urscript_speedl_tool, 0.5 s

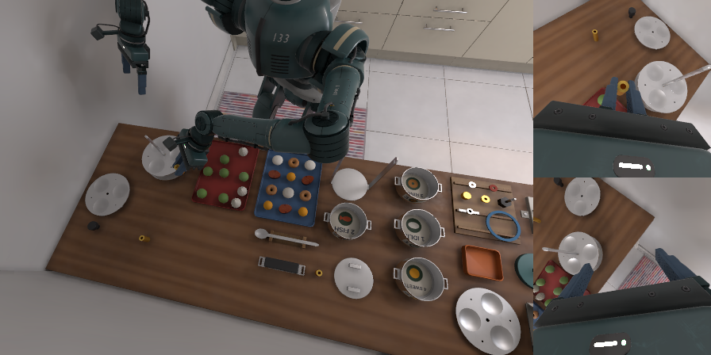R -471 589 594, -40 86 -32, -61 1 80, 110. L -309 656 301, -65 70 -28, -39 0 92, 17. Base. Camera 833, -5 93 37, 100 6 0

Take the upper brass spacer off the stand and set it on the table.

speedl(in_tool([0.000, 0.000, 0.000, 0.00, 0.00, 0.00]), a=5) # right
rq_move(0) # right
speedl(in_tool([-0.097, -0.163, 0.087, 0.75, 0.00, -0.74]), a=5) # left
rq_move(230) # left
set_base([0.000, 0.000, 0.000])
